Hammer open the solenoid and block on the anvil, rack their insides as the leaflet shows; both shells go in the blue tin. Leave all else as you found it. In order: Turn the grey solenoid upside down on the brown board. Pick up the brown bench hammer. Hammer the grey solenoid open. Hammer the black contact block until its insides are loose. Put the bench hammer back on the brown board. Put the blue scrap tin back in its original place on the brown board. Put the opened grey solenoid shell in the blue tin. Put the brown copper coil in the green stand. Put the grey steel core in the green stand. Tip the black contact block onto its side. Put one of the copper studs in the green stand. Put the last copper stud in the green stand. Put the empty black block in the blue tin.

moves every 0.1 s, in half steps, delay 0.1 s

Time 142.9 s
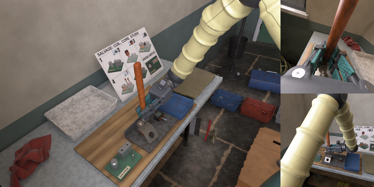C539 R491640392433526430428500569017e567526374

R498300499500514500500e568394393
R496304498500514500500e569410395
R496338500499512502500
R498386499499508502500
R497442501
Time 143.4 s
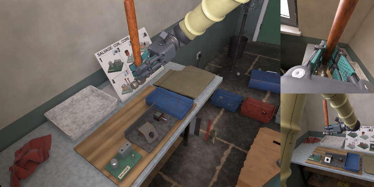C539 R490587391425527440437500578017e582501346

R499480502499502502500
hold
hold
R500592500500498500515
R500686500500498500512
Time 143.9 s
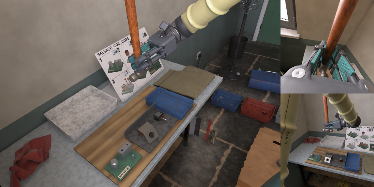C539 R490584391424526441438500579017e585498342

R497724503498498499500
R501710503500494500500
R504688495500490500500
R503644497501488498500
R502594501501488498500
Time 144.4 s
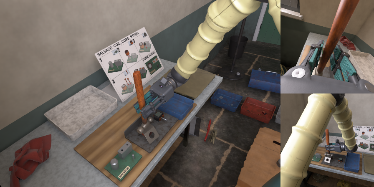C539 R490636391427525436434500575030e569522371

R503542499
hold
R500500500
hold
hold
